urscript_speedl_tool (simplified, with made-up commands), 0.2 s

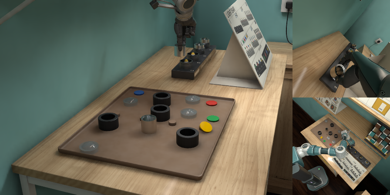R 120 370 1369, 0 100 0, 17 0 99, 35, tips 14 21 124, 23 72 125, 6 71 125, -10 43 56, -22 42 51. Base. Camera 494, -1 39 92, 100 3 0

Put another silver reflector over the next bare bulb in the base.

speedl(in_tool([-0.085, 0.215, 0.003, 0.00, 0.00, 0.66]), a=5)
rq_move(201)
set_thumb([0.000, 0.000, 0.000])
set_index([0.000, 0.000, 0.000])
set_middle([0.000, 0.000, 0.000])
set_ring([0.000, 0.000, 0.000])
set_little([0.000, 0.000, 0.000])
set_base([0.000, 0.000, 0.00])
